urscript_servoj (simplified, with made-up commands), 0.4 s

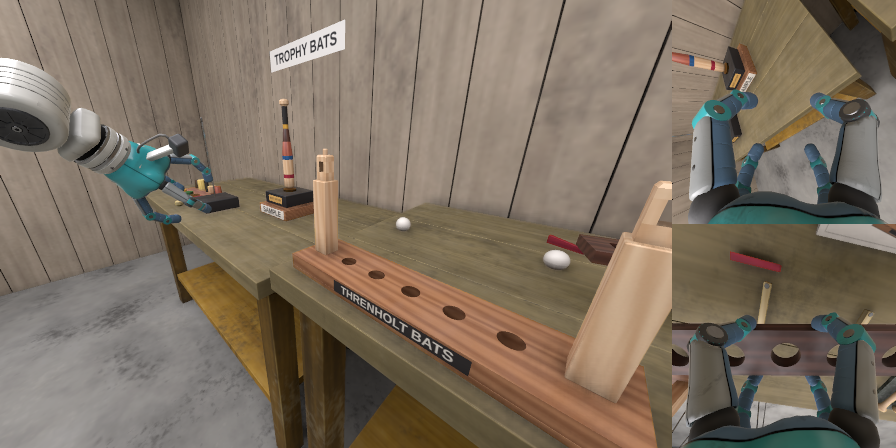R joints 101 83 -112 102 -74 66 2, 448 -421 105, 0 0 -100, -88 -48 0, 80, tips 0 -47 123, 47 0 123, 0 46 123, -46 0 123. L joints 27 80 -30 120 -136 49 -62, 525 382 127, 77 -10 -63, -35 -89 -29, 77, tips 0 45 123, 45 0 123, 0 -45 123, -45 0 123. Torso joints 399. Base. Head 13 20. Camera 167 21 232, 91 22 -34, 23 -97 0
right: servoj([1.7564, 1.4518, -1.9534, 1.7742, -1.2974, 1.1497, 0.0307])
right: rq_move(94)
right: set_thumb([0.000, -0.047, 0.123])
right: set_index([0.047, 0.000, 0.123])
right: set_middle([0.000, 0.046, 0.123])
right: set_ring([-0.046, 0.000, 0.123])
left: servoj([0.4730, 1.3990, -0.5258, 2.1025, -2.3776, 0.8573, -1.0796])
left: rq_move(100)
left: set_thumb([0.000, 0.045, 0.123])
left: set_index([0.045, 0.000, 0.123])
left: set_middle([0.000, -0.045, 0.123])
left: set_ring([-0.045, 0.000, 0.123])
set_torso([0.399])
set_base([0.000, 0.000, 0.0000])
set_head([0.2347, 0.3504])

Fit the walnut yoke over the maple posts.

right: servoj([1.9221, 1.3060, -1.9182, 1.8564, -1.2235, 1.2320, 0.3479])
right: rq_move(124)
right: set_thumb([0.000, -0.020, 0.117])
right: set_index([0.005, 0.000, 0.109])
right: set_middle([0.000, 0.005, 0.109])
right: set_ring([-0.005, 0.000, 0.109])
left: servoj([0.4727, 1.3997, -0.5253, 2.1026, -2.3764, 0.8566, -1.0799])
set_base([0.000, 0.000, -0.0001])
